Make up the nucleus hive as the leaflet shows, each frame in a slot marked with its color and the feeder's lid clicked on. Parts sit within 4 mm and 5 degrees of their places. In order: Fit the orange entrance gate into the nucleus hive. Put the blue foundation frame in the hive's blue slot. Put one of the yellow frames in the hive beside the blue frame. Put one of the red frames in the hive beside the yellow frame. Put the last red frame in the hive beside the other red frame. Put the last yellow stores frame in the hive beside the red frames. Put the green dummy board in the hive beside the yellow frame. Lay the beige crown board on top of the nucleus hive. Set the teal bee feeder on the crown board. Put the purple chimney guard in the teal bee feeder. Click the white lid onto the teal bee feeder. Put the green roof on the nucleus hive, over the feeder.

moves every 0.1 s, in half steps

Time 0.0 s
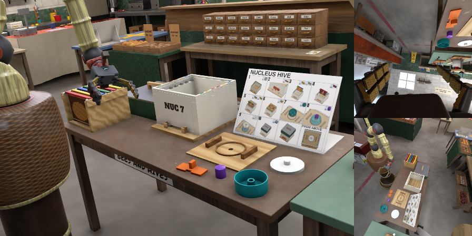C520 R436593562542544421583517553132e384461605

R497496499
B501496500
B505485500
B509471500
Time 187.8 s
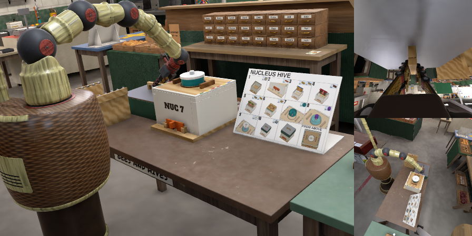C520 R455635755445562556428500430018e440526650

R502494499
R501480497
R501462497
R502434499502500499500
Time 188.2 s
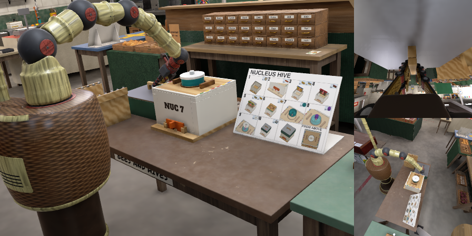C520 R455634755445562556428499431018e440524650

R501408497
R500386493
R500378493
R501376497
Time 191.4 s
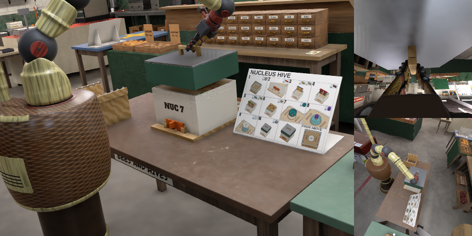C520 R507576677446562557427500432018e457481601

R498504497
R498498497
hold
hold
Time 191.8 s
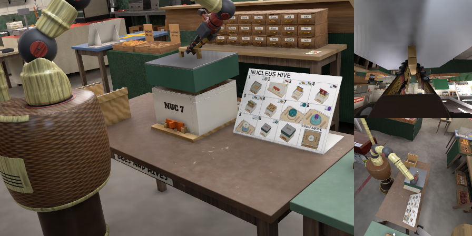C520 R507578676446562557427500432018e458482601

hold
R497490499503500501500
hold
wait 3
R496490498
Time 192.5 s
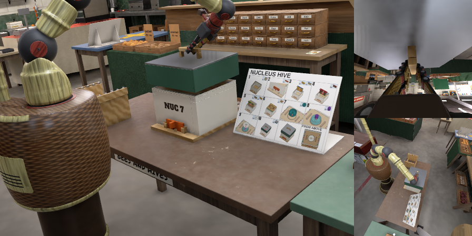C520 R507578677446562558427500432018e458482601

R495490499
hold
hold
hold
R498500497501500502500
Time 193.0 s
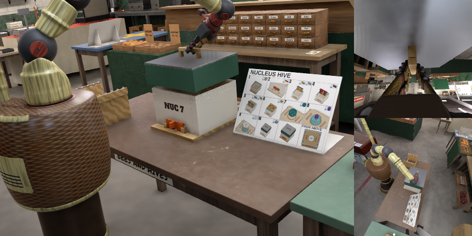C520 R507578677446562558427500432018e458482601

R500510496499502503500
R498518497
R498516497
R496516498
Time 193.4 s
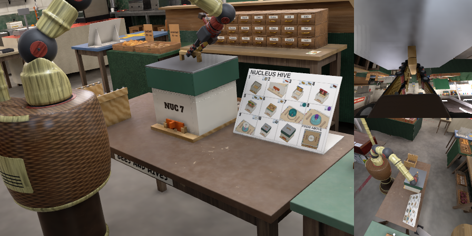C520 R507583676446562558426499432018e459484602

R496514498500500500500
R496512498
R498510497
R498506497
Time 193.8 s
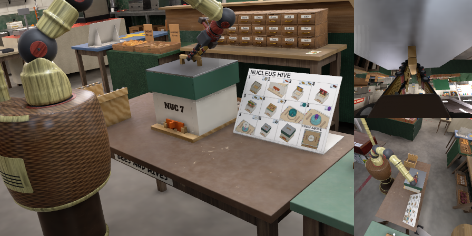C520 R507587676446562557426499432018e460487602

R499502498
R497496499
hold
hold
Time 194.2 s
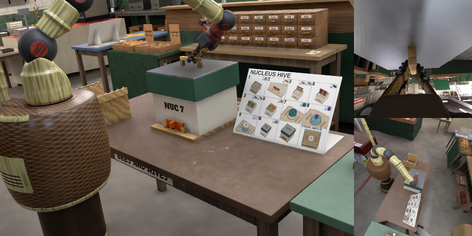C520 R507589676446562557426499432018e461488602

hold
R496496498500500500526
hold
hold
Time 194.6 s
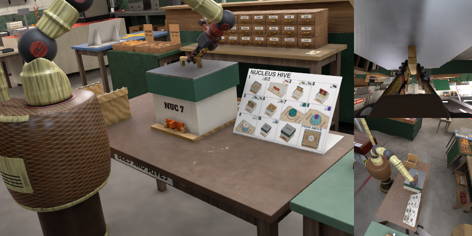C520 R507589676447562557426499432020e461488602

hold
hold
hold
hold
